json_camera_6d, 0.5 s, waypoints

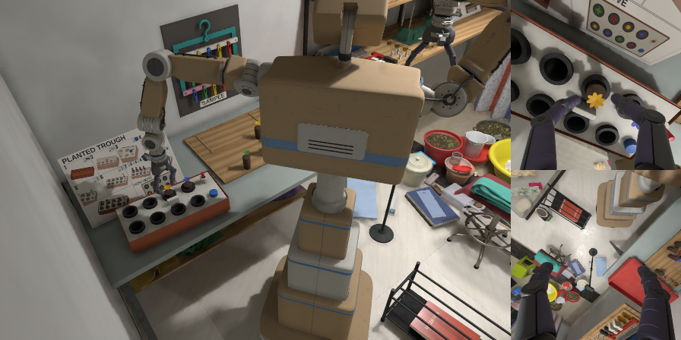R 578 -337 1241, 5 75 66, -95 -17 27, 126, tips 0 -74 146, 0 74 147. L -350 67 1478, 5 75 66, 47 -60 65, 46, tips 0 31 146, 0 -31 146. Base. Camera 1127, -5 -75 -66
{"right": {"position": [0.578, -0.337, 1.241], "rotation": [-0.311, 0.640, -0.703, -0.949, -0.167, 0.268], "gripper": 0.126, "thumb": [0.000, -0.074, 0.146], "index": [0.000, 0.074, 0.147]}, "left": {"position": [-0.350, 0.067, 1.478], "rotation": [-0.882, -0.277, 0.380, 0.468, -0.598, 0.650], "gripper": 0.046, "thumb": [0.000, 0.031, 0.146], "index": [0.000, -0.031, 0.146]}, "base": [0.000, 0.000, 0.000]}

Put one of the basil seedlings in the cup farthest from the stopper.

{"right": {"position": [0.579, -0.336, 1.241], "rotation": [-0.311, 0.639, -0.703, -0.949, -0.168, 0.267], "gripper": 0.126, "thumb": [0.000, -0.074, 0.146], "index": [0.000, 0.074, 0.147]}, "left": {"position": [-0.312, -0.019, 1.494], "rotation": [-0.776, -0.436, 0.455, 0.630, -0.539, 0.559], "gripper": 0.049, "thumb": [0.000, 0.033, 0.146], "index": [0.000, -0.033, 0.146]}, "base": [0.000, 0.000, 0.000]}
